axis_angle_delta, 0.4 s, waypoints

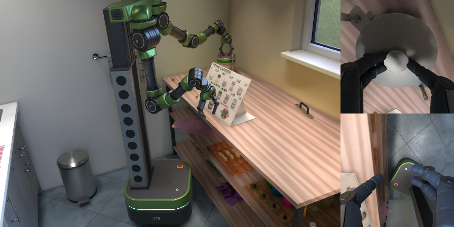R 395 -336 956, -1 -1 -100, -83 -56 1, 48, tips 0 -33 146, 12 32 146, -12 32 147. L 545 721 952, -1 -2 -100, 97 -24 -1, 34, tips 0 25 145, 12 -26 146, -12 -25 146. Base. Camera 419 -1885 1762, -13 88 -45, 99 10 -9

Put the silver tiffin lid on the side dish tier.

right position: 0.0 0.0 0.0; rotation: 0.06 -0.54 0.84 0.6; gripper: 4.9; thumb: 0.0 0.0 0.0; index: 0.0 0.0 0.0; middle: 0.0 0.0 0.0
left position: 0.0 0.0 0.0; gripper: 3.7; thumb: 0.0 0.3 0.0; index: 0.0 -0.2 0.0; middle: 0.0 -0.2 0.0
base: 0.0 0.0 0.0
